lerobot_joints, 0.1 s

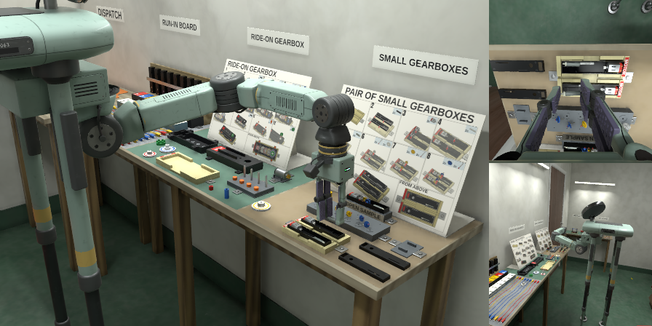R joints 12 100 88 82 80 89 85, 565 -487 73, 0 -6 -100, 0 100 -6, 33. Torso joints 609. Base. Camera -272 -1169 628, 60 71 -37, 76 -64 -1
{"j1.pos": 12.5, "j2.pos": 100.4, "j3.pos": 88.3, "j4.pos": 82.5, "j5.pos": 80.2, "j6.pos": 89.3, "j7.pos": 84.9, "grip.pos": 28, "t1.pos": 608.7, "forward.pos": 0.0, "left.pos": 0.0, "turn_left.pos": 0.0}

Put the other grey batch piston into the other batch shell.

{"j1.pos": 12.3, "j2.pos": 99.1, "j3.pos": 89.4, "j4.pos": 83.0, "j5.pos": 81.3, "j6.pos": 87.9, "j7.pos": 85.0, "grip.pos": 24, "t1.pos": 608.7, "forward.pos": 0.0, "left.pos": -0.2, "turn_left.pos": 0.0}
